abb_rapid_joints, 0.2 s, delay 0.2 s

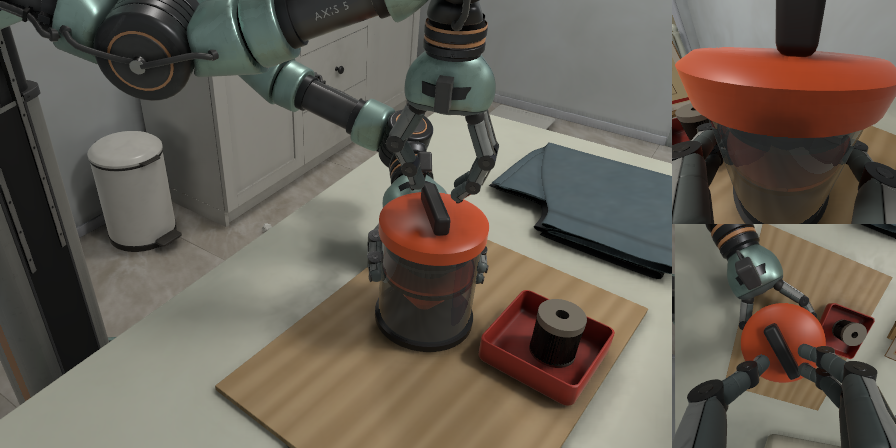R joints 57 -17 54 -10 -111 10, 647 -86 1016, 0 0 -100, 100 0 0, 31, tips 0 -25 146, 12 23 146, -12 23 146. L joints 33 -11 41 72 -59 -9, 644 -81 886, 34 -90 -26, -93 -36 0, 111, tips 0 65 146, 12 -63 147, -12 -63 147. Torso joints 757. Base. Camera 724 -689 1372, -26 78 -57, 95 31 0
T_ROB_R: MoveAbsJ [57.0,-16.6,53.7,-9.6,-111.3,10.3], vmax, fine, tool0;
T_ROB_R: g_MoveTo 30.7;
T_ROB_R: Set_thumb [0.0,-24.6,145.6];
T_ROB_R: Set_index [11.5,23.1,146.4];
T_ROB_R: Set_middle [-11.5,23.3,146.5];
T_ROB_L: MoveAbsJ [32.9,-10.7,41.4,72.3,-58.5,-9.2], vmax, fine, tool0;
T_ROB_L: g_MoveTo 110.7;
T_ROB_L: Set_thumb [0.0,64.5,146.1];
T_ROB_L: Set_index [11.5,-63.4,147.4];
T_ROB_L: Set_middle [-11.5,-63.0,147.4];
Set_torso [756.5];
Set_base [0.0,0.0,0.0];

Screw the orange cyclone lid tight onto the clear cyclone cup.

T_ROB_R: MoveAbsJ [56.5,-16.4,52.8,-9.6,-110.0,-11.6], vmax, fine, tool0;
T_ROB_R: g_MoveTo 31.0;
T_ROB_R: Set_thumb [0.0,-24.7,145.7];
T_ROB_R: Set_index [11.5,23.7,146.9];
T_ROB_R: Set_middle [-11.5,23.9,147.0];
T_ROB_L: MoveAbsJ [33.0,-10.7,41.2,72.4,-58.5,-9.2], vmax, fine, tool0;
T_ROB_L: g_MoveTo 95.6;
T_ROB_L: Set_thumb [0.0,31.0,147.3];
T_ROB_L: Set_index [11.5,-34.6,149.6];
T_ROB_L: Set_middle [-11.5,-31.5,149.2];
Set_base [0.3,0.2,0.0];
